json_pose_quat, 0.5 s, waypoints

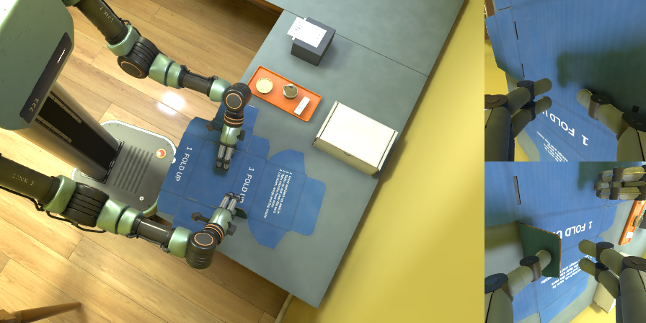R 621 -94 74, 10 67 -74, -10 75 66, 31, tips 0 -25 146, 12 23 147, -12 23 147. L 547 34 30, 6 -67 -74, 5 74 -67, 28, tips 0 22 144, 12 -23 147, -12 -23 146. Base. Camera 713 -256 1198, -10 26 -96, 94 34 -1
{"right": {"position": [0.621, -0.094, 0.074], "rotation": [0.066, -0.027, 0.932, 0.356], "gripper": 0.031, "thumb": [0.000, -0.025, 0.146], "index": [0.012, 0.023, 0.147], "middle": [-0.012, 0.023, 0.147]}, "left": {"position": [0.547, 0.034, 0.030], "rotation": [0.037, 0.010, 0.933, -0.358], "gripper": 0.028, "thumb": [0.000, 0.022, 0.144], "index": [0.012, -0.023, 0.147], "middle": [-0.012, -0.023, 0.146]}, "base": [0.000, 0.000, 0.000]}

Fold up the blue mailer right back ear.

{"right": {"position": [0.621, -0.052, 0.046], "rotation": [0.062, -0.028, 0.922, 0.382], "gripper": 0.029, "thumb": [0.000, -0.023, 0.145]}, "left": {"position": [0.546, 0.034, 0.020], "rotation": [0.035, 0.009, 0.933, -0.358], "gripper": 0.051, "thumb": [0.000, 0.046, 0.148], "index": [0.012, -0.023, 0.146]}}
